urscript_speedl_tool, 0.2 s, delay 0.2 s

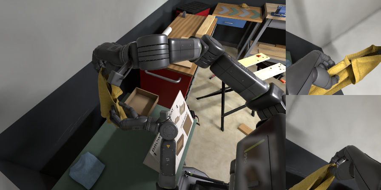R -142 297 360, -39 88 26, -74 -47 49, 0, tips 16 46 122, 22 58 125, 4 54 123, -13 53 122, -27 55 110. L -116 454 326, -61 -10 78, 79 0 62, 17, tips 15 -32 124, 21 -63 125, 4 -65 125, -12 -64 122, -27 -66 109. Base. Camera 1689, -2 76 65, 100 2 0

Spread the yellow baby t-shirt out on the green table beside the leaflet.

speedl(in_tool([0.000, 0.000, 0.000, 0.00, 0.00, 0.00]), a=5) # right
rq_move(255) # right
set_thumb([0.000, 0.000, 0.000]) # right
set_index([0.000, 0.000, 0.000]) # right
set_middle([0.000, 0.000, 0.000]) # right
set_ring([0.000, 0.000, 0.000]) # right
set_little([0.000, 0.000, 0.000]) # right
speedl(in_tool([-0.001, 0.000, 0.003, 0.00, 0.00, 0.00]), a=5) # left
rq_move(217) # left
set_thumb([-0.002, 0.056, 0.020]) # left
set_index([0.000, -0.032, 0.010]) # left
set_middle([0.000, -0.010, 0.007]) # left
set_ring([0.000, -0.010, 0.000]) # left
set_little([-0.002, -0.011, 0.000]) # left
set_base([0.000, 0.000, 0.00])
